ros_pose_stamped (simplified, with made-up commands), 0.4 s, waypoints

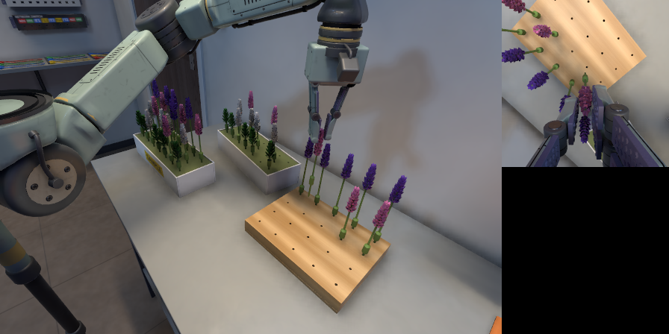R 671 -188 253, 0 0 -100, -78 63 -1, 13. Base. Camera 297 -447 461, 52 64 -56, 79 -61 2
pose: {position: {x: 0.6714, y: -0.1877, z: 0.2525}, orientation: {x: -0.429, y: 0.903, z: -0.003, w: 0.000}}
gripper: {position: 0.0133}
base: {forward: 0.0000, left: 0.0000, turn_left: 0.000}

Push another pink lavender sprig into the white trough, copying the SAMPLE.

pose: {position: {x: 0.7467, y: -0.0517, z: 0.2598}, orientation: {x: -0.429, y: 0.903, z: 0.000, w: -0.001}}
gripper: {position: 0.0106}
